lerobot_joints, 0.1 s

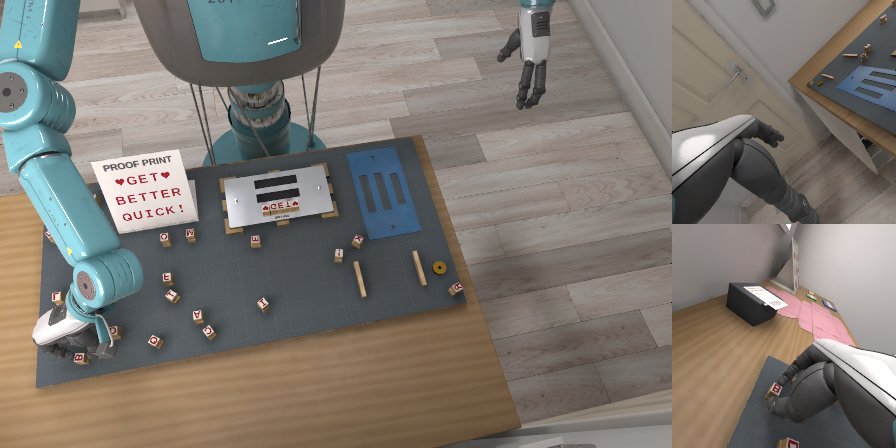R joints 75 23 -79 46 35 -88 133, 641 -371 49, 26 -5 -97, -17 -99 0, 10, tips 15 29 124, 15 65 125, 6 44 74. L joints -23 40 56 131 65 -87 -4, 311 482 171, 0 0 -100, -100 0 0, 96, tips 15 12 123, 21 -106 124, 4 -106 125. Torso joints 295. Base. Camera 868 -30 876, -41 14 -90, 22 97 5
{"right_j1.pos": 74.7, "right_j2.pos": 23.4, "right_j3.pos": -79.1, "right_j4.pos": 46.2, "right_j5.pos": 35.1, "right_j6.pos": -87.9, "right_j7.pos": 132.7, "right_grip.pos": 11, "right_thumb_x.pos": 14.8, "right_thumb_y.pos": 28.8, "right_thumb_z.pos": 124.0, "right_index_x.pos": 15.0, "right_index_y.pos": 64.7, "right_index_z.pos": 125.2, "right_middle_x.pos": 6.2, "right_middle_y.pos": 43.6, "right_middle_z.pos": 73.9, "left_j1.pos": -23.2, "left_j2.pos": 40.0, "left_j3.pos": 56.5, "left_j4.pos": 130.6, "left_j5.pos": 65.2, "left_j6.pos": -87.3, "left_j7.pos": -3.8, "left_grip.pos": 100, "left_thumb_x.pos": 15.1, "left_thumb_y.pos": 11.9, "left_thumb_z.pos": 123.1, "left_index_x.pos": 21.2, "left_index_y.pos": -105.6, "left_index_z.pos": 124.3, "left_middle_x.pos": 4.1, "left_middle_y.pos": -106.2, "left_middle_z.pos": 125.3, "t1.pos": 294.9, "forward.pos": 0.0, "left.pos": 0.0, "turn_left.pos": 0.0}

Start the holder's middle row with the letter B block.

{"right_j1.pos": 74.6, "right_j2.pos": 23.1, "right_j3.pos": -79.1, "right_j4.pos": 45.3, "right_j5.pos": 35.0, "right_j6.pos": -87.3, "right_j7.pos": 132.6, "right_grip.pos": 11, "right_thumb_x.pos": 14.9, "right_thumb_y.pos": 28.5, "right_thumb_z.pos": 124.0, "right_index_x.pos": 14.8, "right_index_y.pos": 64.3, "right_index_z.pos": 125.1, "right_middle_x.pos": 6.2, "right_middle_y.pos": 43.8, "right_middle_z.pos": 74.1, "left_j1.pos": -23.2, "left_j2.pos": 40.0, "left_j3.pos": 56.5, "left_j4.pos": 130.6, "left_j5.pos": 65.2, "left_j6.pos": -87.3, "left_j7.pos": -3.8, "left_grip.pos": 100, "left_thumb_x.pos": 15.1, "left_thumb_y.pos": 11.9, "left_thumb_z.pos": 123.1, "left_index_x.pos": 21.2, "left_index_y.pos": -105.6, "left_index_z.pos": 124.3, "left_middle_x.pos": 4.1, "left_middle_y.pos": -106.1, "left_middle_z.pos": 125.3, "t1.pos": 294.9, "forward.pos": 0.0, "left.pos": 0.0, "turn_left.pos": 0.0}
